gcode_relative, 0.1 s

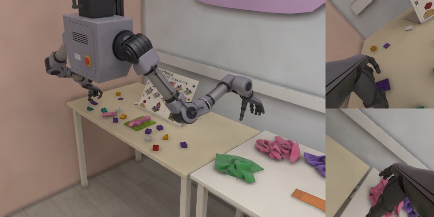R 592 -425 195, 0 0 -100, 100 0 0, 96, tips 15 -12 123, 26 105 124, 5 106 125, -16 106 122, -40 102 103. L 339 647 13, 0 0 -100, -97 -24 0, 26, tips 15 -18 108, 23 -74 110, 5 -44 74, -11 -40 66, -27 -38 59. Base. Camera -762 -1237 910, 62 67 -41, 73 -68 1

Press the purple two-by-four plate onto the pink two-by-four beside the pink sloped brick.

T2 G91 G1 X0.5 Y8.1 Z-5.5 A-0.1 B0.0 C-1.2 S26.4
